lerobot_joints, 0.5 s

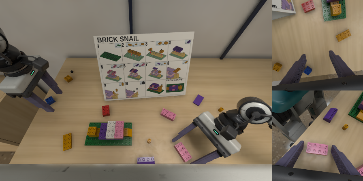R joints 48 78 -80 132 -83 60 -75, 215 -181 26, -27 50 -82, 89 46 0, 85. L joints 111 70 -115 120 -86 83 -42, 380 320 129, 0 0 -100, -100 0 0, 71. Torso joints 324. Base. Head 0 54. Camera 143 0 523, 58 0 -81, 0 -100 0
{"right_j1.pos": 47.7, "right_j2.pos": 77.9, "right_j3.pos": -79.6, "right_j4.pos": 131.6, "right_j5.pos": -82.7, "right_j6.pos": 59.5, "right_j7.pos": -75.0, "right_grip.pos": 67, "left_j1.pos": 111.2, "left_j2.pos": 70.4, "left_j3.pos": -114.6, "left_j4.pos": 120.2, "left_j5.pos": -86.3, "left_j6.pos": 82.7, "left_j7.pos": -42.1, "left_grip.pos": 56, "t1.pos": 324.0, "forward.pos": 0.0, "left.pos": 0.0, "turn_left.pos": 0.0, "pan.pos": 0.0, "tilt.pos": 54.4}

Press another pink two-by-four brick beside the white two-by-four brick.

{"right_j1.pos": 47.7, "right_j2.pos": 77.9, "right_j3.pos": -79.6, "right_j4.pos": 131.6, "right_j5.pos": -82.7, "right_j6.pos": 59.5, "right_j7.pos": -75.0, "right_grip.pos": 41, "left_j1.pos": 111.2, "left_j2.pos": 70.5, "left_j3.pos": -114.6, "left_j4.pos": 120.2, "left_j5.pos": -86.3, "left_j6.pos": 82.7, "left_j7.pos": -42.1, "left_grip.pos": 56, "t1.pos": 324.0, "forward.pos": -0.1, "left.pos": 0.0, "turn_left.pos": 0.0, "pan.pos": 0.0, "tilt.pos": 54.4}
